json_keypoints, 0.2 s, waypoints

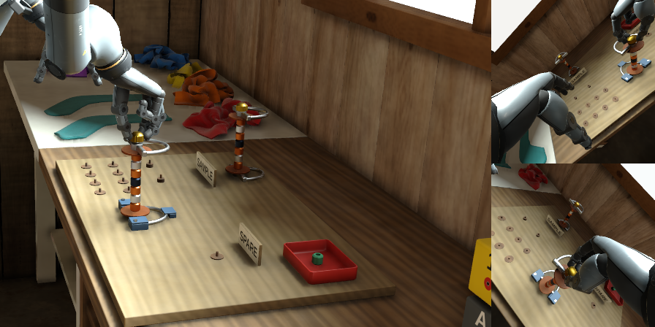R 516 51 193, -1 0 -100, 96 29 -1, 18, tips 16 30 123, 25 65 125, 6 65 125, -13 42 56. L 442 299 240, -1 0 -100, -99 16 1, 96, tips 17 13 122, 29 -106 123, 6 -107 125, -18 -107 121. Base. Camera 116 -1359 630, 39 87 -32, 92 -39 7
{"right": {"points": [517.5, 50.9, 313.4, 497.9, 45.3, 193.6, 534.3, 56.3, 193.2], "thumb": [16.1, 30.3, 123.4], "index": [25.1, 64.7, 124.8], "middle": [5.6, 65.0, 124.6], "ring": [-13.5, 42.1, 56.4]}, "left": {"points": [442.7, 299.2, 360.1, 384.3, 308.8, 240.7, 498.8, 290.0, 239.6], "thumb": [16.9, 12.7, 121.9], "index": [29.1, -106.0, 123.5], "middle": [5.6, -106.9, 124.6], "ring": [-18.0, -107.0, 121.0]}, "base": [0.0, 0.0, 0.000]}

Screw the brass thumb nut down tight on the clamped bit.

{"right": {"points": [518.5, 53.7, 314.3, 505.7, 55.0, 194.4, 528.5, 51.0, 194.2], "thumb": [17.9, 44.0, 119.8], "index": [24.2, 57.3, 122.8], "middle": [5.6, 58.7, 122.6], "ring": [-13.4, 42.1, 56.3]}, "left": {"points": [442.3, 300.2, 360.1, 383.9, 309.7, 240.7, 498.4, 291.0, 239.6]}}
